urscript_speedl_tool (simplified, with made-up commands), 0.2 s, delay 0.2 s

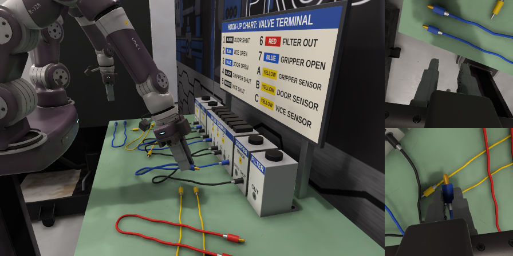R -20 320 583, 36 92 -14, -35 0 -94, 15. L -408 284 1203, 0 100 1, 41 1 -91, 30. Base. Camera 448, 0 35 94, 100 1 0

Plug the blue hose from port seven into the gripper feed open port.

right: speedl(in_tool([0.086, -0.153, 0.138, 0.34, 0.02, -0.85]), a=5)
right: rq_move(254)
left: speedl(in_tool([0.002, 0.001, 0.000, 0.00, 0.00, 0.00]), a=5)
left: rq_move(174)
set_base([0.000, 0.000, 0.00])
